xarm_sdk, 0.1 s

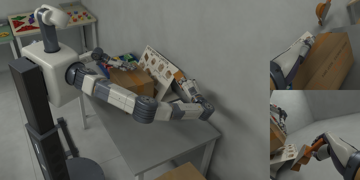R 490 -521 376, 66 64 -39, -7 57 82, 16, tips 13 28 124, 24 59 124, 8 60 126, -10 43 56, -22 42 51. L 504 -35 219, 16 -33 -93, -59 73 -36, 30, tips 56 -104 74, 26 -144 97, 5 -154 102, -18 -144 98, -40 -122 85. Base. Camera -506 -1063 1154, 60 54 -59, 67 -74 0
right.set_servo_cartesian([490.1, -521.4, 376.2, 115.4, 25.2, 145.3])
right.set_gripper_position(142)
right.move_thumb(12.8, 28.5, 124.3)
right.move_index(23.8, 58.9, 124.5)
right.move_middle(8.4, 60.1, 125.5)
right.move_ring(-10.4, 43.1, 55.9)
right.move_little(-21.9, 41.7, 50.8)
left.set_servo_cartesian([504.0, -34.7, 218.6, -159.1, -4.5, -142.8])
left.set_gripper_position(264)
left.move_thumb(56.0, -104.0, 74.2)
left.move_index(26.4, -143.6, 97.1)
left.move_middle(4.5, -153.8, 102.0)
left.move_ring(-17.8, -144.1, 98.4)
left.move_little(-40.1, -122.5, 85.0)
base.move(0.0, 0.0, 0.0)

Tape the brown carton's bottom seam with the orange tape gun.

right.set_servo_cartesian([497.4, -546.9, 349.2, 112.9, 33.2, 138.5])
right.set_gripper_position(8)
right.move_thumb(18.3, 72.7, 101.7)
right.move_index(21.0, 42.2, 117.5)
right.move_middle(4.6, 38.0, 113.0)
right.move_ring(-10.7, 42.6, 55.8)
right.move_little(-21.4, 41.7, 50.9)
left.set_servo_cartesian([500.6, -21.1, 227.5, -159.7, -4.9, -142.6])
left.set_gripper_position(265)
left.move_thumb(57.0, -104.0, 74.2)
left.move_index(26.6, -143.2, 97.1)
left.move_middle(4.5, -153.8, 102.1)
left.move_ring(-18.1, -144.7, 97.8)
left.move_little(-40.2, -122.5, 84.9)
base.move(0.0, 0.1, 0.0)
